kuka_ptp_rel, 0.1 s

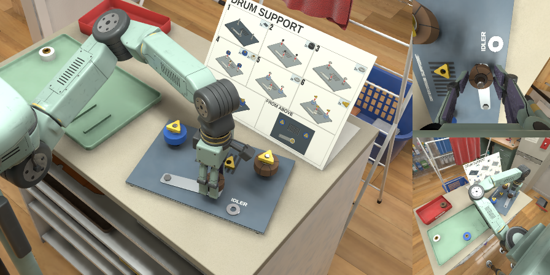R joints -8 111 76 109 65 95 -31, 497 -342 56, 0 0 -100, -96 -28 0, 52. Torso joints 578. Base. Camera -75 -801 980, 52 44 -73, 65 -76 0

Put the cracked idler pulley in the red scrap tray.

PTP_REL {A1 -0.08, A2 -0.04, A3 0.01, A4 0.13, A5 0.05, A6 -0.08, A7 -0.03}
GRIP(12.4)
